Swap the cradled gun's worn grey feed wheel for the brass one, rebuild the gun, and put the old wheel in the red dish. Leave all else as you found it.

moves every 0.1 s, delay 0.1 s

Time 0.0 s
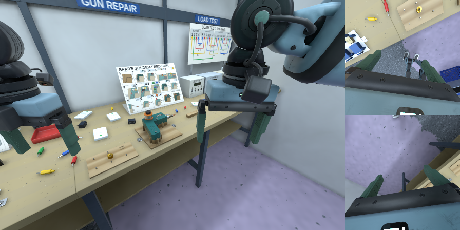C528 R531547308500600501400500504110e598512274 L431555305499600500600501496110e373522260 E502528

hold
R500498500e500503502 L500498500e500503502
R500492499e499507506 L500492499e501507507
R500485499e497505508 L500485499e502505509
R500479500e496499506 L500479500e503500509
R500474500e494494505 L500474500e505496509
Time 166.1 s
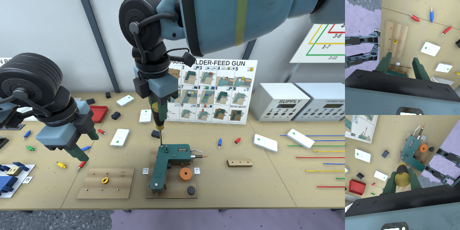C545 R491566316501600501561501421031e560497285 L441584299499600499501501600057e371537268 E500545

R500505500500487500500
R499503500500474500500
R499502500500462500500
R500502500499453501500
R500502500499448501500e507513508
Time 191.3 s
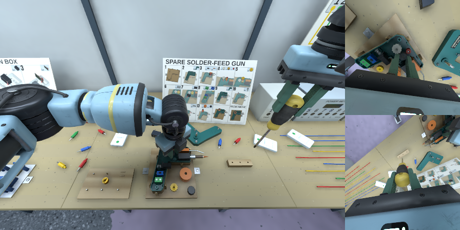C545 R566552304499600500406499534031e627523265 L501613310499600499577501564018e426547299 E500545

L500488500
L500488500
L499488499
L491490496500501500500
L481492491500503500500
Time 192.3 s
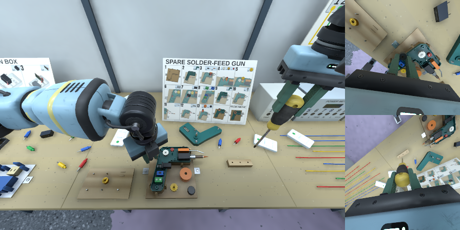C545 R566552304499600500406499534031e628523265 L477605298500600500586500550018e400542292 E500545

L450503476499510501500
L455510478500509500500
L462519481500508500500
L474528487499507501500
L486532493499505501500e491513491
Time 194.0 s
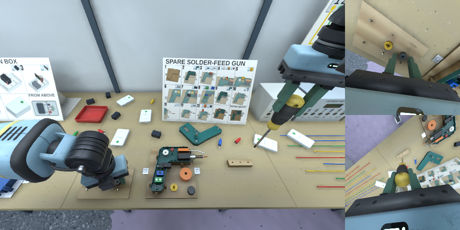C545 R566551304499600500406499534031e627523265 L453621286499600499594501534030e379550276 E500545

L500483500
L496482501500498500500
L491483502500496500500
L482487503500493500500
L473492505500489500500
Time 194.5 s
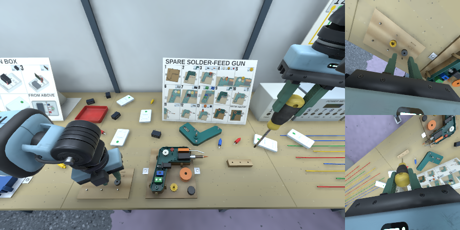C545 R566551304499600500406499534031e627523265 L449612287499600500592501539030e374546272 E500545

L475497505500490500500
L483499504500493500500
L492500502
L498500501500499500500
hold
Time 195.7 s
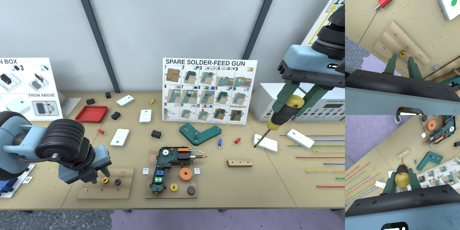C545 R566551304499600500406499534031e627523265 L441617289499600499587501549030e370547266 E500545

L500515500
L500511500
L500506500
hold
L500501500
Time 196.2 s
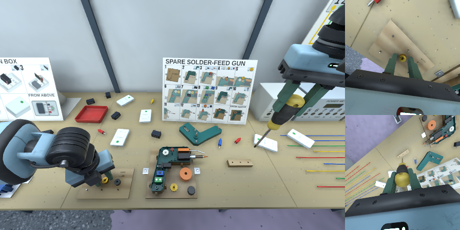C545 R566551304499600500406499534031e627523265 L441622289499600499587501550030e370550266 E500545

L500500500500500500497
hold
L500500500500500500497
hold
L500500500500500500497
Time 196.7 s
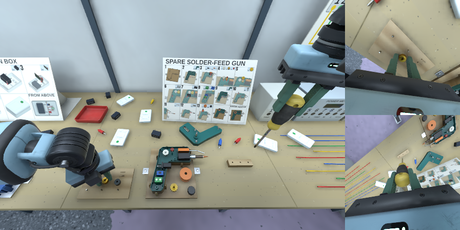C545 R566551304499600500406499534031e627523265 L441622289499600499587501550024e370550266 E500545

hold
L500500500500500500497
hold
L500500500500500500497
hold
L500500500500500500497
hold
L500500500500500500497
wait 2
L500497500
L500493500
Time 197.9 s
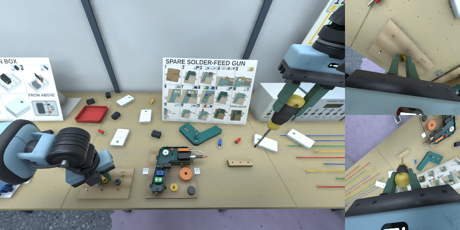C545 R566551304499600500406499534031e627523265 L441622289499600499587501550018e370549266 E500545

L500486500
L500481500
L501476500500499500500
L505473501500497500500
L514474505500491500500e510486513
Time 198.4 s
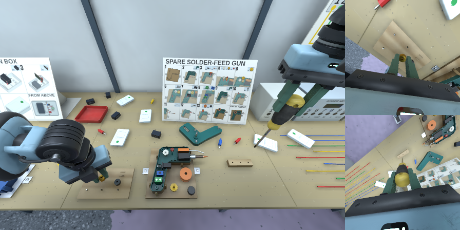C545 R566551304499600500406499534031e627523265 L442612289499600500586501551018e370545266 E500545

L525478509500485500500e519486524
L537485514500480500500
L546493517500477500500
L550497519500475500500
L551500520500475500500
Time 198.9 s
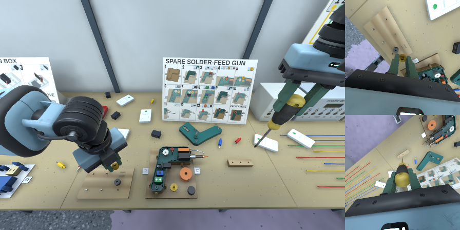C545 R566551304500600500406499534031e627523265 L460603296499600500564501577018e388541284 E500545

L552501520500475500500e549499530
L552501519501475500500e552498526
L551501519501475500500e551500521
L549502518501476499500
L541506516501479499500
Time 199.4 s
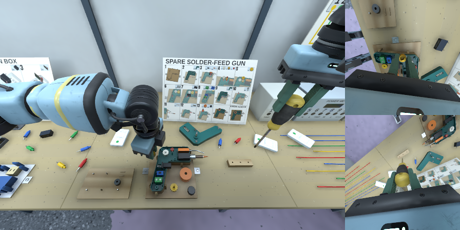C545 R566551304499600500406499534031e627523265 L489604306499600499521501598018e416541297 E500545

L530511512501484500500
L516510507500491500500
L506508503500496499500
hold
hold
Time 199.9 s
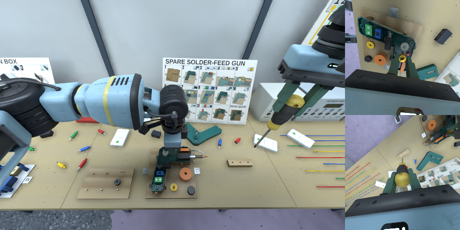C545 R566551304499600500406499534031e627523265 L500608311499600499500501600018e425545299 E500545

hold
hold
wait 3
L500501500
hold
L500502501
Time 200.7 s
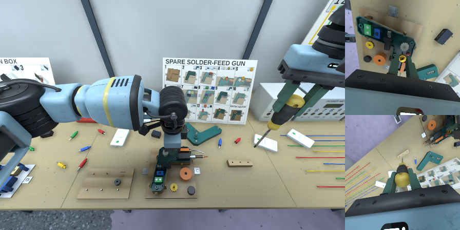C545 R566551304499600500406499534031e627523265 L500608311499600500500500600018e425545299 E500545

L500502501
L500503500
L500503500
L500504500
L500505500
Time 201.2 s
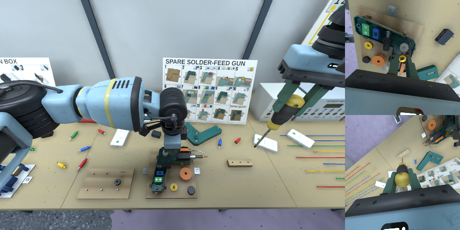C545 R566551304499600500406499534031e627523265 L500610311499600499500501600018e425546299 E500545

L500506500
L500507500
L500507500
L500506500
L499504500
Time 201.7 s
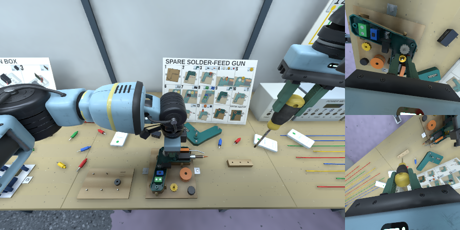C545 R566551304499600500406499534031e627523265 L500614311499600499500501600018e425548299 E500545

L499503500500500500505
L500502500
hold
L500500500
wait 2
L500498500
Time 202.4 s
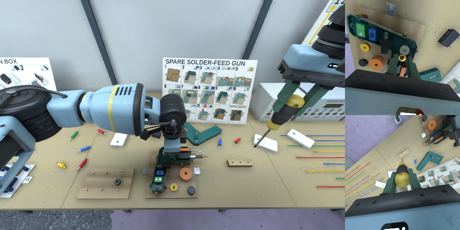C545 R566551304499600500406499534031e627523265 L500615311499600499500501600023e425548299 E500545

L500496500
L500493500
L500490500500500500503
L500489500
L500489499500500500511
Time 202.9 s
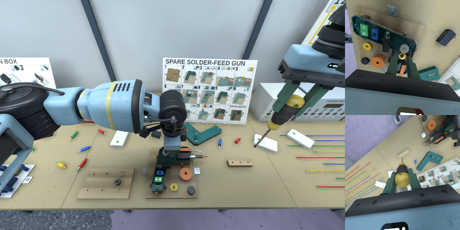C545 R566551304499600500406499534031e627523265 L500610311499600500500500600023e425546299 E500545

L501491492
L501493481
L502496467
L503499455e502496500
L503505453
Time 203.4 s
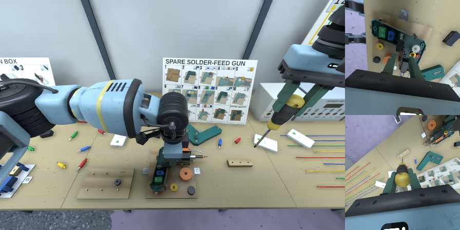C545 R566551304499600500406499534031e627523265 L501607297500600500500500600034e425544299 E500545

L503509458
L502511470
L501510484
L500506493
hold
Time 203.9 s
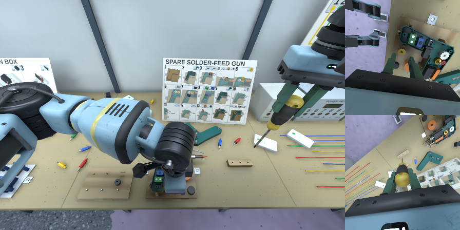C545 R566552304499600500406499534031e627523265 L502612283500600500500500600034e427547299 E500545

L500500500
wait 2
L500504500
L500508500
L500514500
L499519500
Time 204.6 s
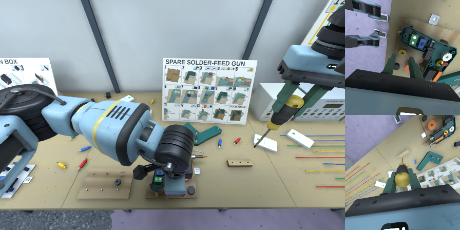C545 R566552304499600500406499534031e627523265 L502614283500600499500501600034e427549299 E500545

L499519500
L499516500
L500512500
L500506500
L500502500
